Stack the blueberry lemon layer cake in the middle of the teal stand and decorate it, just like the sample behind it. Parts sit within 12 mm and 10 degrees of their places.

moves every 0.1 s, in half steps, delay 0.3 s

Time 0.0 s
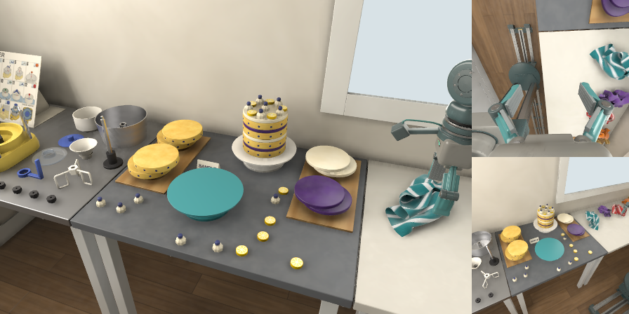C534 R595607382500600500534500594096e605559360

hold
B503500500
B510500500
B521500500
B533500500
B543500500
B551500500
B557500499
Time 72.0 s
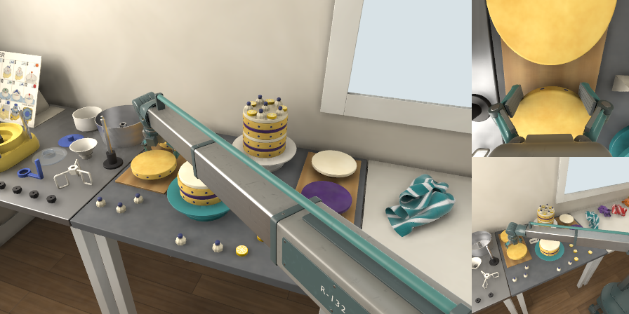C534 R434675520506596526597501474096e445618485

R502452505
R500444500
R499450497
R499468497
hold
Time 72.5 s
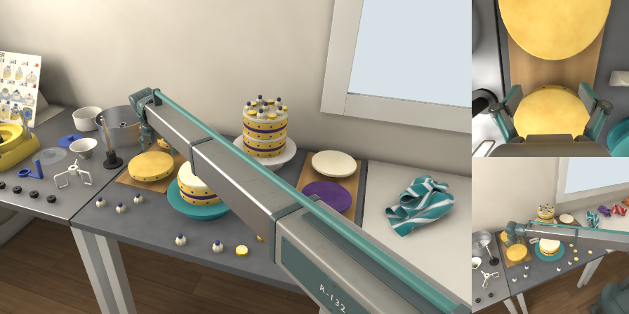C534 R433669519506596526597501474096e443614484

hold
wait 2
R491492486501494494460
R482484470503486486460
R466476445504478475460
R455474424505474469460
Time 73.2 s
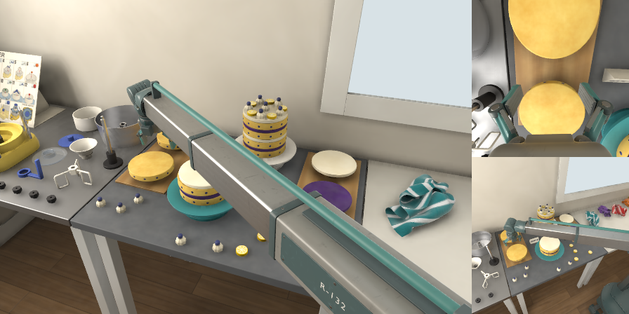C534 R433664519506596526597501474096e443608484

R444478405505472464464
R442486396505470464500
R448496402506470463500
R456506413508470464500
R467512430508472464500
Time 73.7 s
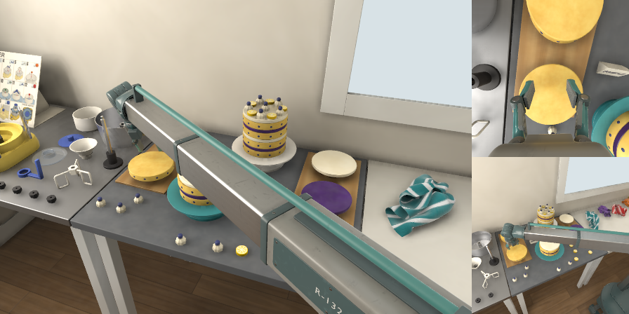C534 R426660508518594530598485488051e431605471

R475514446506472463500
R483514459506472463500
R487514468506472463500
R491514475506472463500
R493514478507474461500
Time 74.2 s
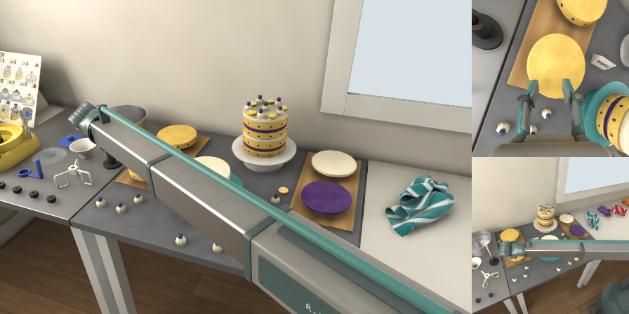C534 R417660491534585540591460507043e415611450

R495512484507474461500
R497512485507474461500
R499512486507474461500
R498510487509474462500
R498510487509472462500
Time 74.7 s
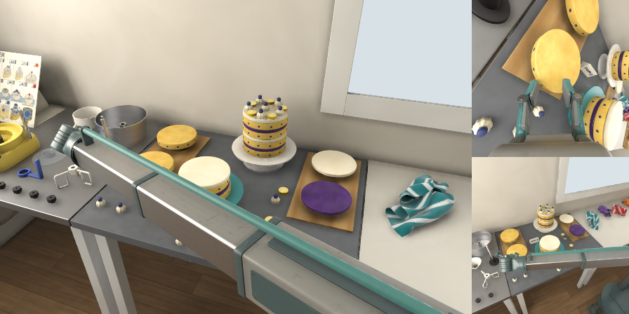C534 R415663485547572552574436521043e407620439

R498510490509474462500
R498512490507474461500
R497510489507474461500
R497510489508476464500
R499508493508480468500
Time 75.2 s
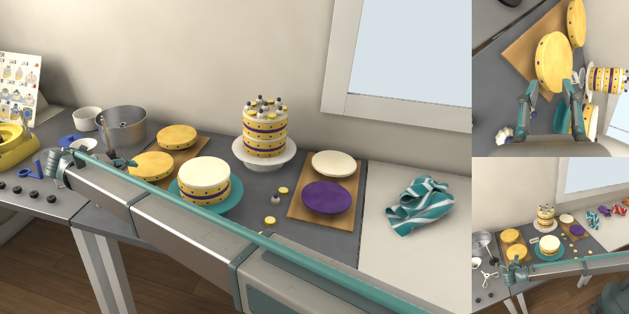C534 R415665482553554565549417529043e404631430

R500506496505486478500
hold
hold
hold
R506508510505500498500
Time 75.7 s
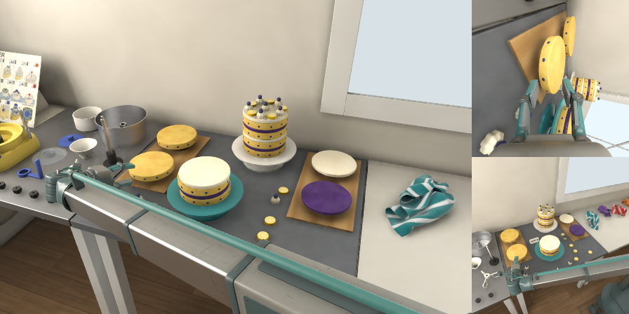C534 R415667481553537576522407530043e403641422

R513518523509500496500
R521522534514500494500
R525520538516500491500
R526514536517500489500
R523510533517500489500
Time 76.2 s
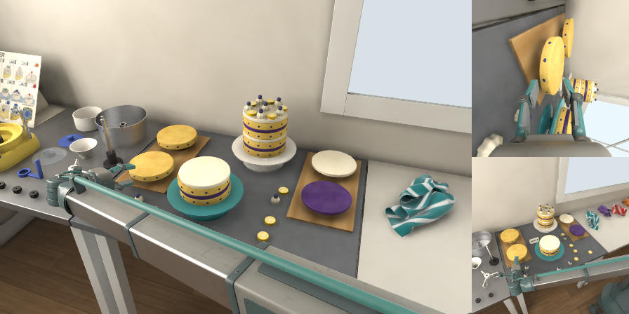C534 R415669482553534577519406528043e404644423

R515504524
R509502516507500495500
R505492507
R503482504
R502474501
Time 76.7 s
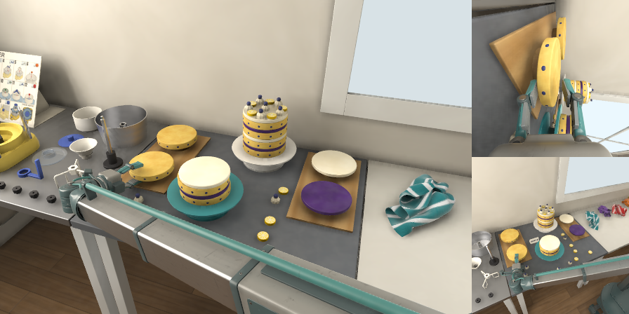C534 R420671489555521581512402517043e407653428

R502474501
R502482501
hold
hold
hold
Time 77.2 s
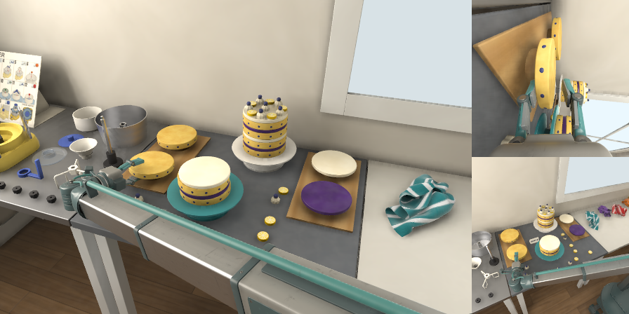C534 R421668490556520581511402516044e408651428

hold
R500498500500500500475
hold
hold
R500500500
hold
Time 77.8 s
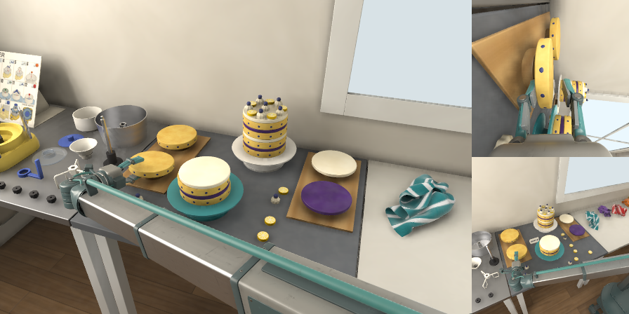C534 R421667490556520581511402516043e408650428

hold
hold
hold
R500482500
R504464497
R516440488
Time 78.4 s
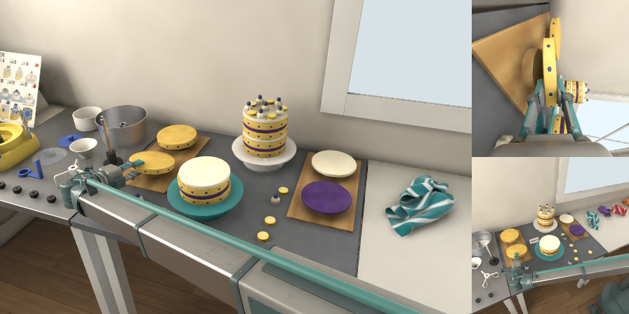C534 R421667490556520581511402516019e408650428

R533424477
R554408463
R569400451
R582402440
R590410433499500502500
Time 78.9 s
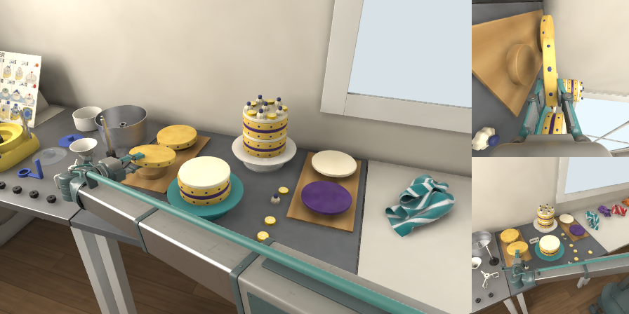C534 R424658488556520581511402517019e410643427

R598420427
R603432421499502502500
R608448417499502502500
R610464416497502501500
R611478419497500501500
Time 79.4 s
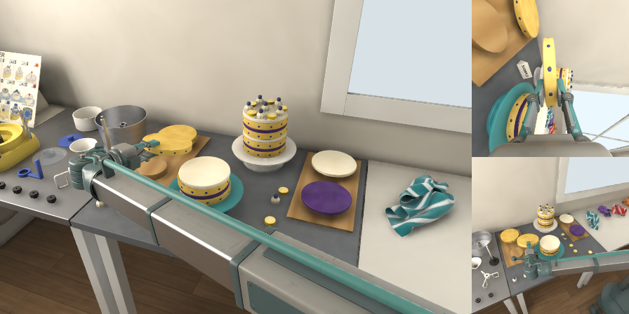C534 R441639475555521581513402517019e427625414

R607490423496500503500
R588498436
R566502453
R538504475
R517502489
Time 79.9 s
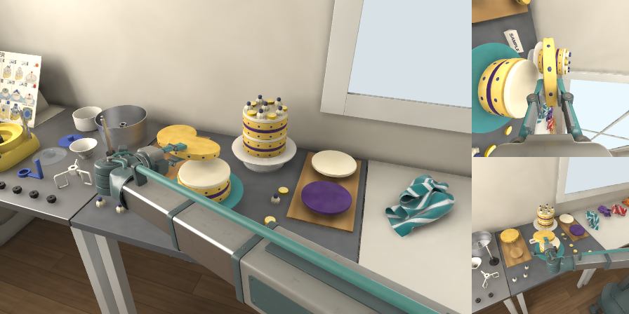C534 R464633458555524580514403520019e449616397

hold
hold
hold
R496498503498510499500
R494498503498520499500
R487498507497532501500
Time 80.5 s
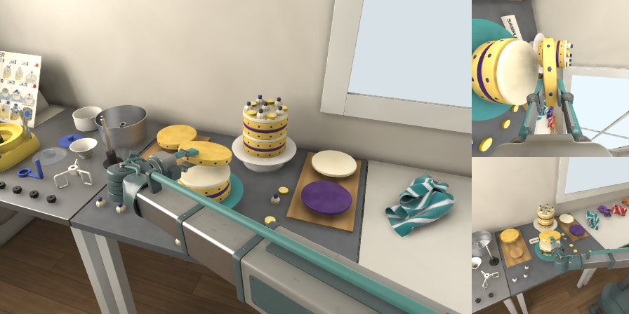C534 R470633453555525580515403520019e458616391

R484502505500536500500
R484506505500534500500
R486514501500526500500
R489524499
R493528496
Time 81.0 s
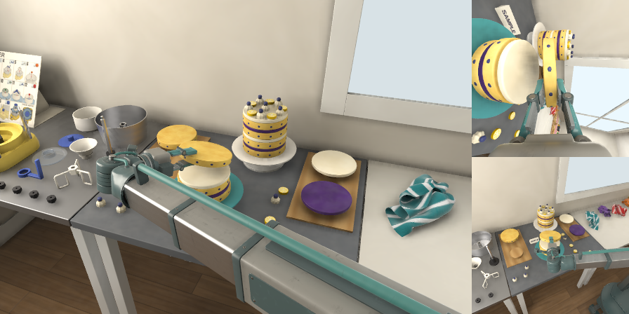C534 R469633454568526569518403519019e450615397

R496526495
R497520496
hold
hold
hold
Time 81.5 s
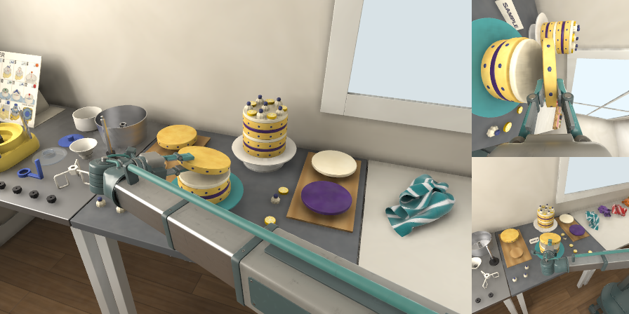C534 R467638454574527562520404517019e443619402

hold
R500500500500500500526
hold
hold
hold
hold
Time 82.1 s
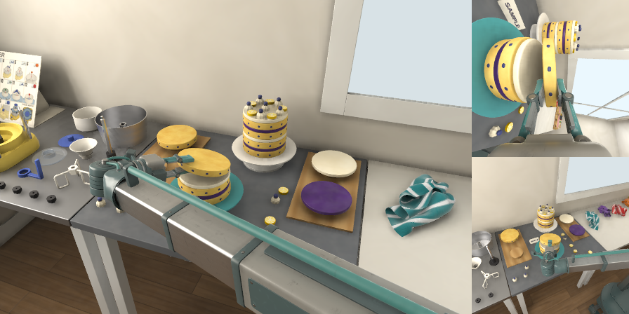C534 R467639454573527562520404517023e443621402

hold
R500500500495500504500
R501502503489500512500
R504504505482500522500
R506504506476500528500
R507504504471500532500
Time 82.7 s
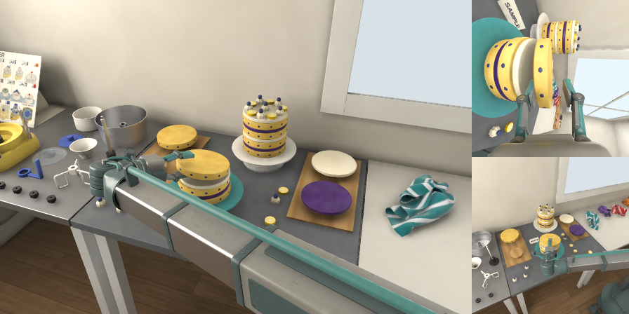C534 R467639454573527562521404518046e443620402

R506504506470500534500
R504506505470500534500
R501504503475500530500
R497504496481500524500
R490502490488500514500
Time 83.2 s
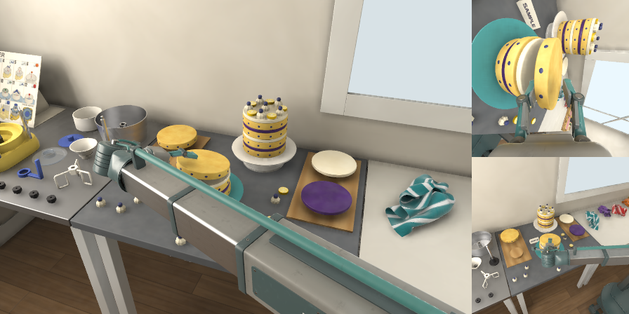C534 R468640455566550556538414533046e448610406

R482504483
R476504481
R478504482
R482506483
R483500484
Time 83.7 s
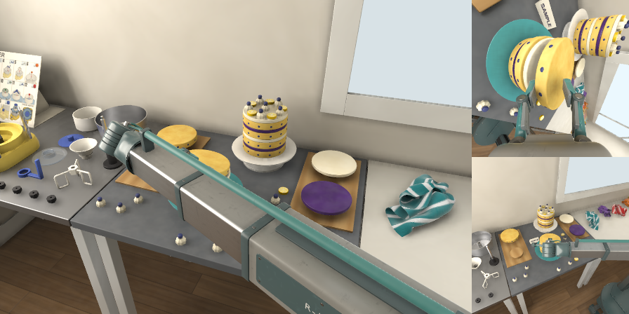C534 R466641454557567548551425543046e452603409

R478488482
R473476479
R472472476
R478476482
R488484489
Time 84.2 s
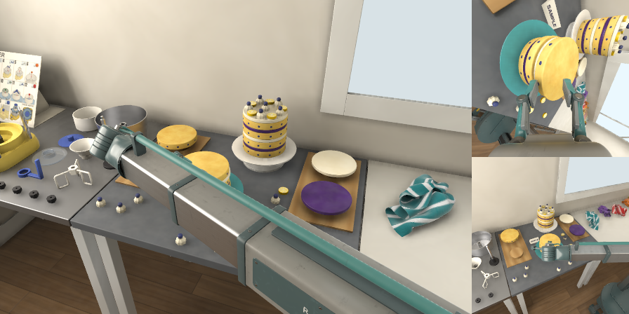C534 R462641450557567548551426543046e448603406

hold
hold
hold
R519508490500500500488
R541514479
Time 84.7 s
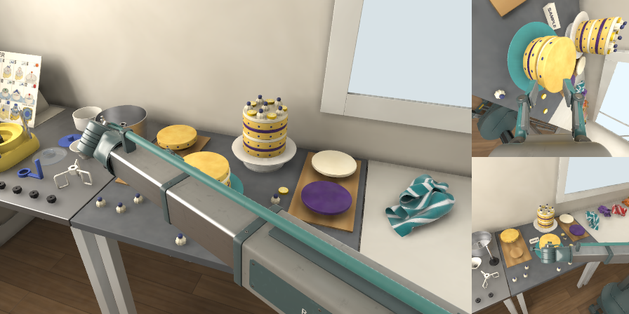C534 R458637447557567548551426543045e444599403

R573524464501498498500
R597530459504496497500
R616536462506494494500
R624538471509490491500
R628538485511488488500
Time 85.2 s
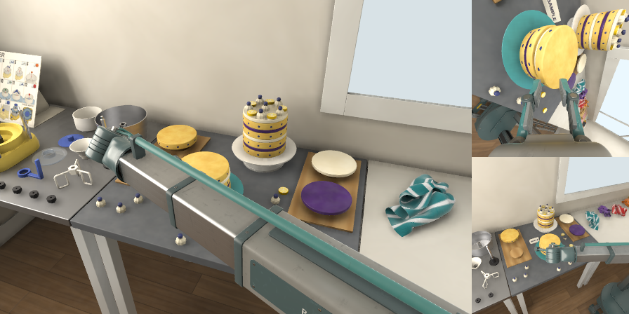C534 R465639443557566549550425543034e449601400

R630538494513488489500
R631538502511490488500
R630540503510490490500
R630542503509490491500
R630542503508492493500
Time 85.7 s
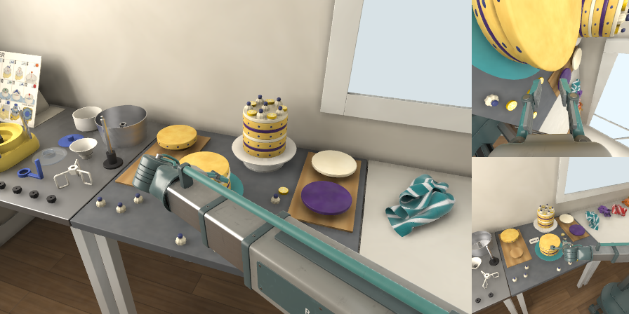C534 R491647439557559557542419541033e473610389

R631542502507494495500
R628542502505494496500
R628544502505494496500
R628544502505496496500
R627544504505496496500
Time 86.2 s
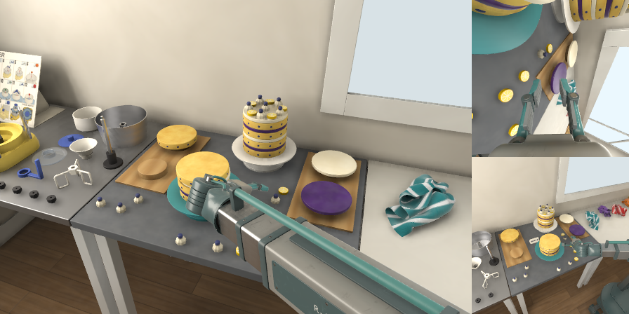C534 R519656439557552564535414538034e498621384

R622542506
R602534509504498497500
R578526507
R547516505
hold
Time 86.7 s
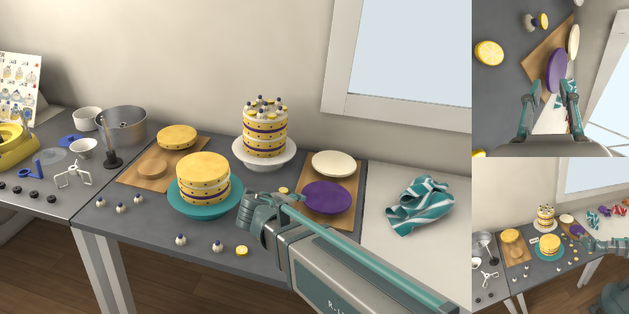C534 R545665440556548567531412537034e521629381

hold
hold
hold
R504510509501500498500
R510518519505500496500
R517524527510500490500
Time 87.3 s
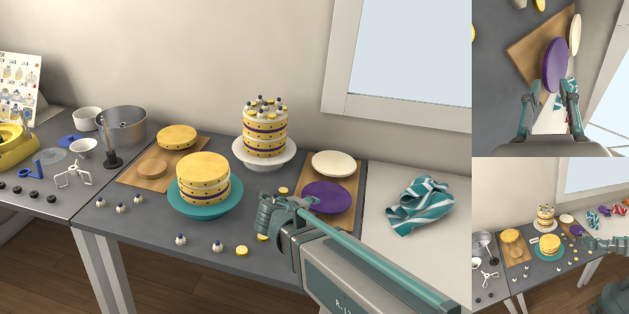C534 R553668441556547568530412536034e530633381

R521524529514500487500
R522518527516500486500
R517512523516500486500
R511506517
R506502510508500493500
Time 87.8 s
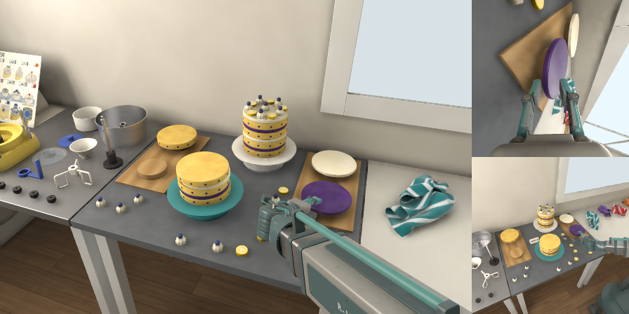C534 R556672445559540570526408531034e531638383

R504490505507500495500
R502478501511500492500
R500470500512500490500
R500470500512500490500
R500478500508500493500
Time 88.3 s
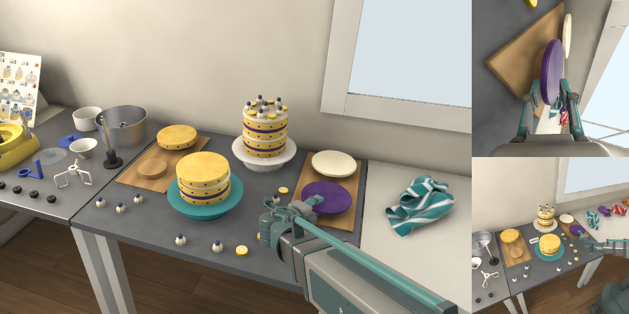C534 R558672448561531573519405524034e531644385

hold
hold
hold
hold
R500500500501500498477
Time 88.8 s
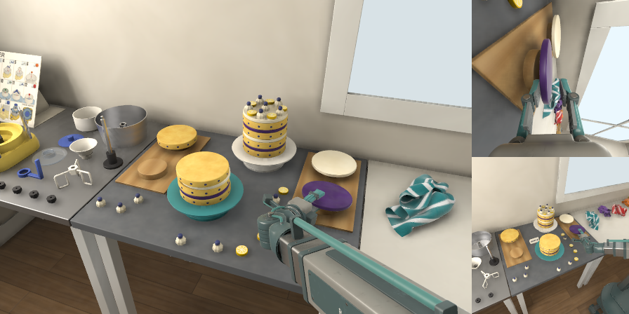C534 R558667448562523575515403518034e531644384

hold
hold
hold
hold
hold
R496498498
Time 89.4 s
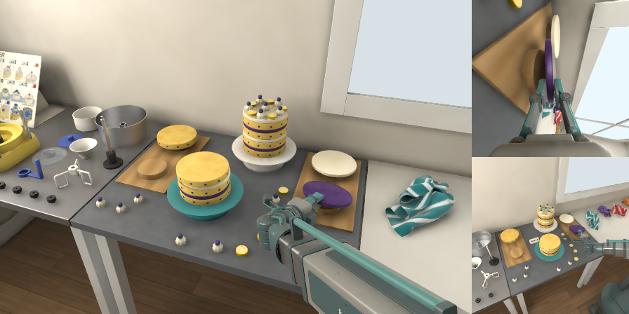C534 R558667448563522575514403517012e531644384

R492496494503500499500
R484494487
R478490482
R480492482
R486494488
hold
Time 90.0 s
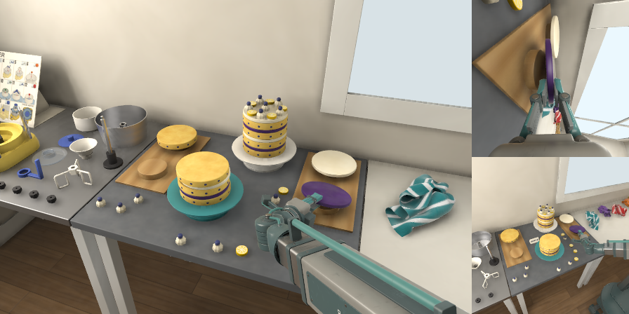C534 R556667447563521575514402517011e530644384

hold
hold
R500498500501500498522
hold
hold
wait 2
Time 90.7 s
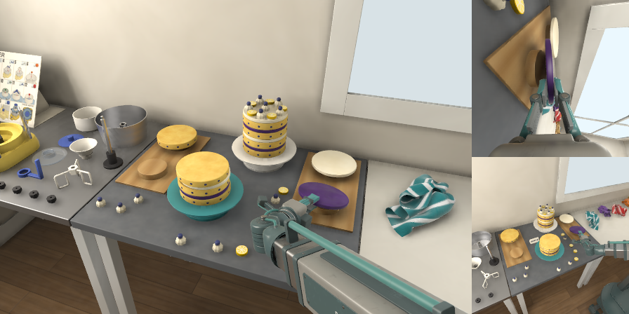C534 R554666445563521575514402516011e528644382

hold
R500502500
R499514497503498499500
R498524495505498496500
R497532494
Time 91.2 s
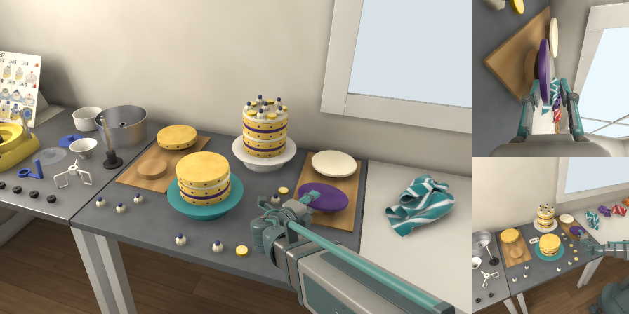C534 R554666445563521575513402516033e528644382

R498530495505500496500
R502522501
R506516506
R511510513
R516506517
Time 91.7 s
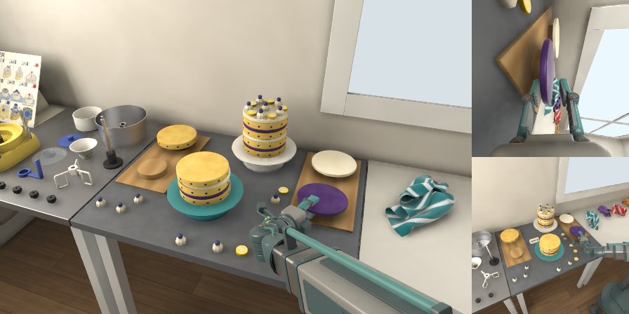C534 R554670444563518576511402514033e527649381

R514504516
R510500512
R504492505
R504482502
R502476501
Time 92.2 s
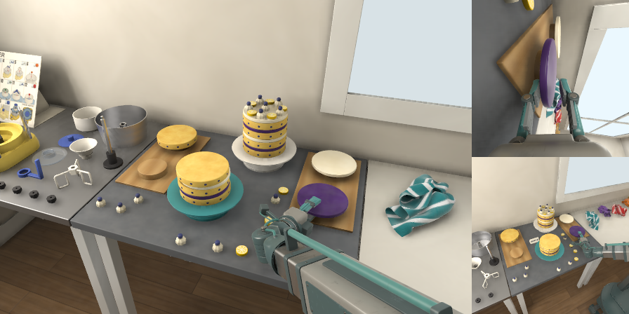C534 R556673447563517576510401513033e529651383

R502474501
hold
hold
hold
R500498500
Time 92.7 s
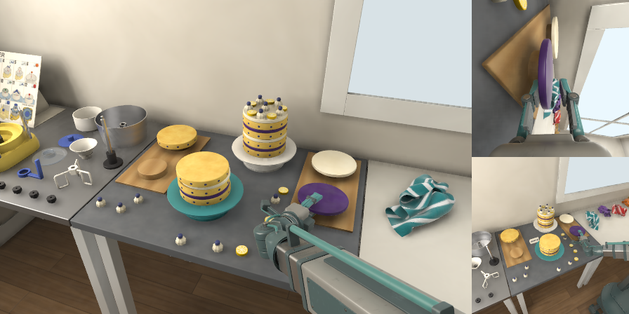C534 R557669447563517576510401513033e529649383

hold
hold
R500500500500500500479
hold
hold
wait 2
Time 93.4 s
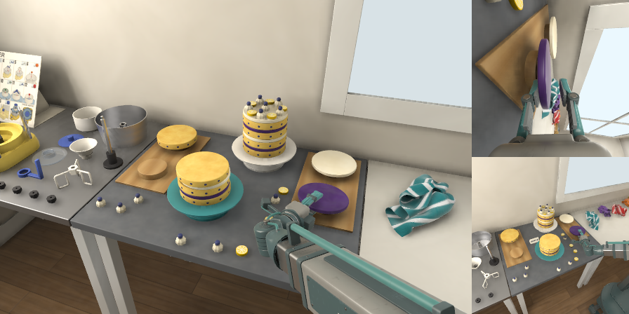C534 R557668447563517576510401513033e530648383

hold
R500490500
R500476500
R496466500
R488462501
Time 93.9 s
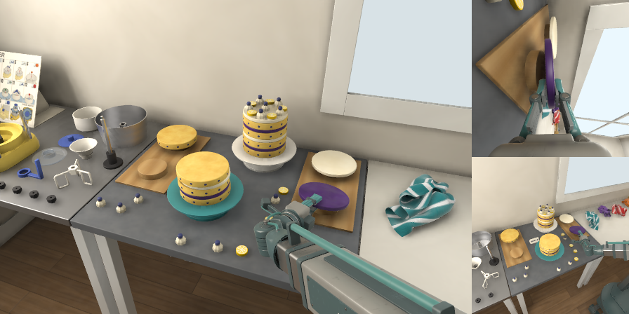C534 R557668447563517576510401513013e530648383

R470460502500500500500
R448456504
R422450506
R400442510500500500500
R385438511
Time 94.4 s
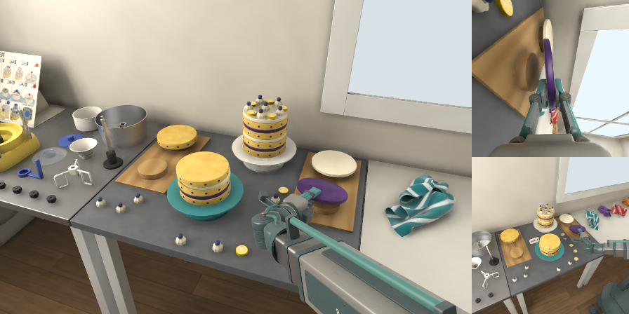C534 R554662448563518576511402514013e528643383

R375438513
R374438512500500500500
R372440511
R372442511
R371442513500498500500
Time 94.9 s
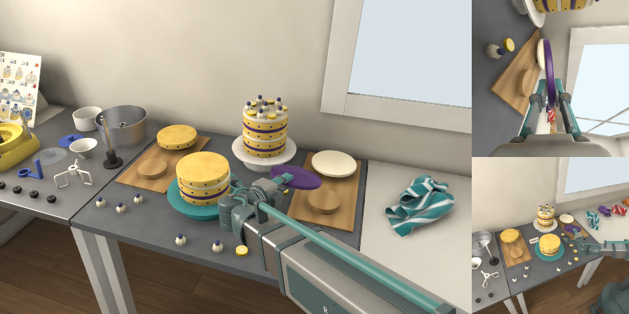C534 R532650450563518575511402514013e511633386

R371444513
R371446513499500502500
R370448510499500502500
R367450511499500502500
R371458508498498504500
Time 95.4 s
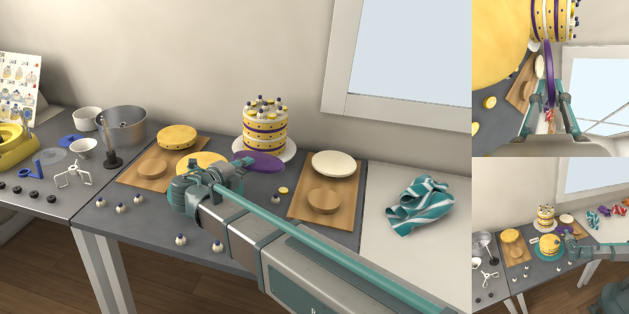C534 R506638453563520575512402515013e488623390

R380468509495500504500
R400480505495500504500
R423490504495500504500
R451496503
hold
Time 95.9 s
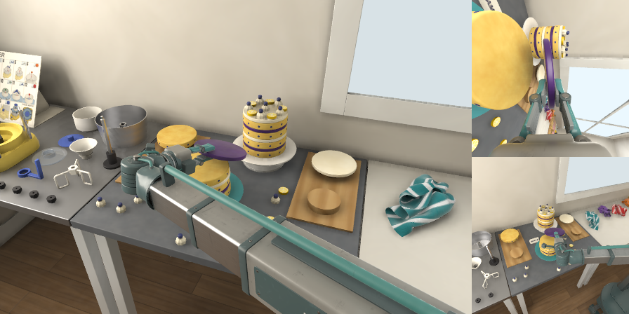C534 R479629455562523575515403518013e464614394

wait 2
R500498500
hold
R498502499
R497512496
R495526493
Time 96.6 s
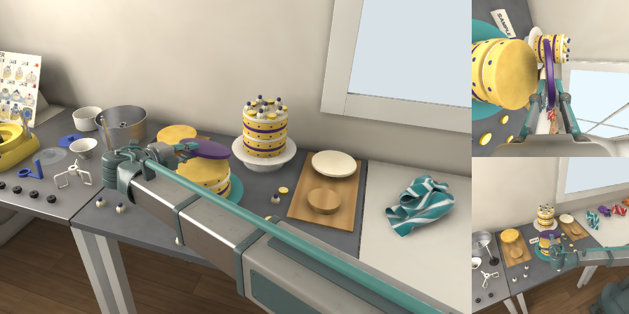C534 R471628455562526574517403520013e454612396

R495528493
R496526495
R497524496
R496522495
R496516495
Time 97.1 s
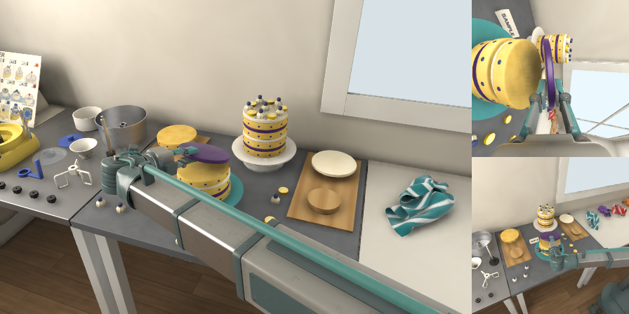C534 R470632454562526574516403520013e453614395

hold
R501504498498500499500
hold
R500500500
hold
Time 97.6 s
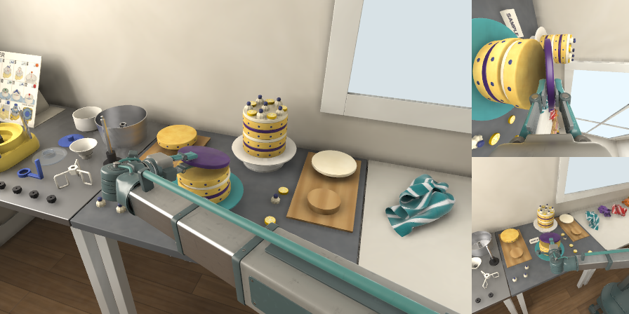C534 R469636454562525574516403519013e453618395

R500498500500500500522
hold
hold
R500500500
hold
hold
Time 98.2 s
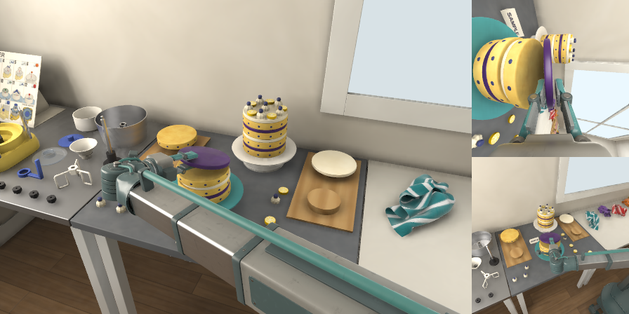C534 R470636454562526574516403520021e453618395

R500500500495500504500
R500502500486500513500
R502502501475500521500
R502502501468500526500
R503502504463500530500
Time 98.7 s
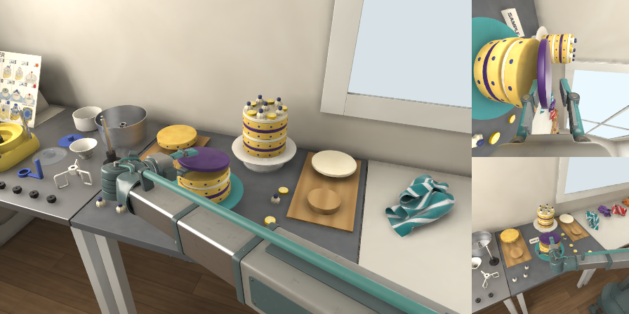C534 R469636454562527574517404521035e453618395

R503504504462500532500
R499504502466500530500
R498502499471500525500
R493502492479500518500
R486502484
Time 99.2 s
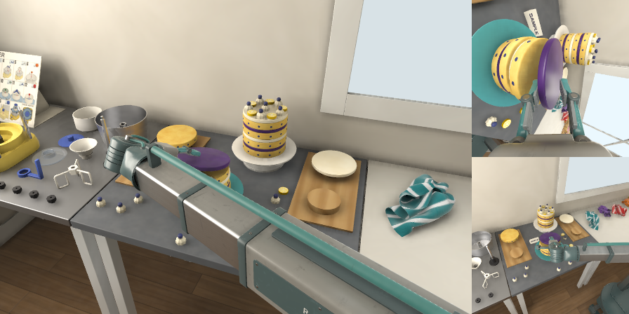C534 R470637454553555564535416542035e457606399

R481502476
R478504473
R480504474
R483508477
R484502480
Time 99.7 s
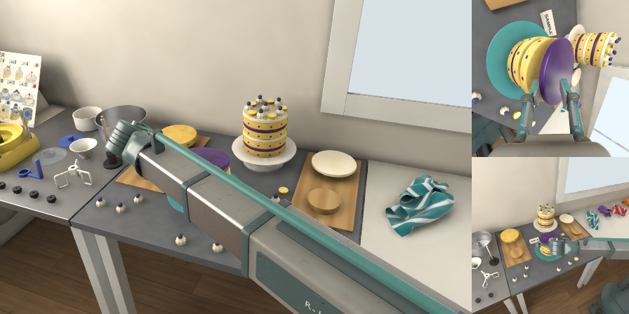C534 R468637452547567557543426551035e459599402

R481492476
R477478474
R475470471
R481474476
R488484484
